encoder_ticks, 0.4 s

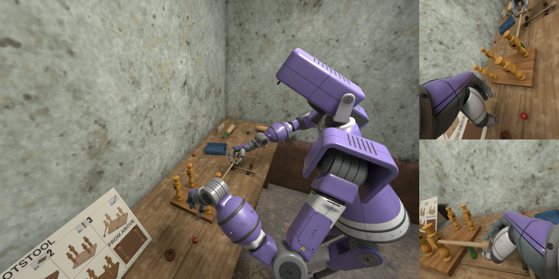R joints 53 62 -60 107 55 -11 62, 496 -141 891, 10 76 -65, 99 -4 11, 16, tips 14 29 124, 23 61 125, 6 59 125, -10 43 55. L joints 37 36 7 115 48 -87 -36, 494 312 954, 21 23 -95, -74 68 0, 41, tips 15 -19 124, 23 -75 125, 7 -75 125, -10 -40 66. Torso joints 458. Base. Camera 191 734 1583, 41 -77 -50, -89 -45 -4
2652,2755,1371,3261,2673,1922,2750,16,14,29,124,23,61,125,6,59,125,-10,43,55,2464,2456,2124,3352,2594,1063,1644,41,15,-19,124,23,-75,125,7,-75,125,-10,-40,66,458,0,0,2048

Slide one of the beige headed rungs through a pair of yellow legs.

2613,2726,1424,3270,2617,1885,2783,1,16,51,117,21,50,122,5,48,120,-10,43,55,2463,2456,2124,3353,2594,1063,1644,41,15,-19,124,23,-74,125,7,-75,125,-10,-40,66,458,0,0,2048
